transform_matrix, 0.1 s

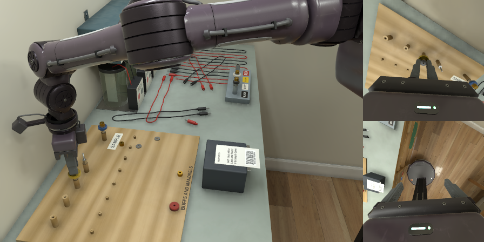R 300 -67 323, 0 0 -100, 0 -100 0, 110. L 259 703 83, 0 0 -100, 100 -6 0, 16. Base. Camera -377 631 635, 78 -25 -58, -30 -95 1
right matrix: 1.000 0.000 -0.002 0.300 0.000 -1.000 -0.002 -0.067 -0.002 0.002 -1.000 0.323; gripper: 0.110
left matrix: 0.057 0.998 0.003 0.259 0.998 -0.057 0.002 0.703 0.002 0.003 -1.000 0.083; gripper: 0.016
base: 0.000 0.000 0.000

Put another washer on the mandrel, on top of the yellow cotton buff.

right matrix: 1.000 0.000 -0.001 0.300 0.000 -1.000 -0.001 -0.067 -0.001 0.001 -1.000 0.323
left matrix: 0.057 0.998 0.004 0.259 0.998 -0.057 0.002 0.703 0.002 0.004 -1.000 0.077; gripper: 0.000
